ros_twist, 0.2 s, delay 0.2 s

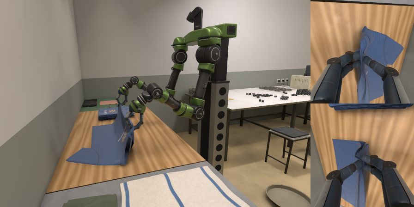R 606 -285 964, 28 0 -96, -95 -16 -27, 0, tips 0 -7 142, 12 6 144, -12 7 144. L 603 312 963, 27 0 -96, 95 -15 27, 1, tips 0 9 143, 12 -9 145, -12 -9 144. Base. Camera 747 1244 1308, -28 -93 -22, -96 29 -2

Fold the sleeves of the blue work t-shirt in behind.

right_twist: {linear: {x: -0.067, y: -0.001, z: -0.067}, angular: {x: 0.01, y: -0.12, z: 0.00}}
right_gripper: {position: 0.000}
right_thumb: {thumb_x: 0.000, thumb_y: 0.000, thumb_z: 0.000}
right_index: {index_x: 0.000, index_y: 0.000, index_z: 0.000}
right_middle: {middle_x: 0.000, middle_y: 0.000, middle_z: 0.000}
left_twist: {linear: {x: -0.069, y: 0.000, z: -0.067}, angular: {x: 0.01, y: -0.12, z: 0.00}}
left_gripper: {position: 0.000}
left_thumb: {thumb_x: 0.000, thumb_y: 0.000, thumb_z: 0.000}
left_index: {index_x: 0.000, index_y: 0.000, index_z: 0.000}
left_middle: {middle_x: 0.000, middle_y: 0.000, middle_z: 0.000}
cmd_vel: {linear: {x: 0.000, y: 0.000}, angular: {z: 0.00}}
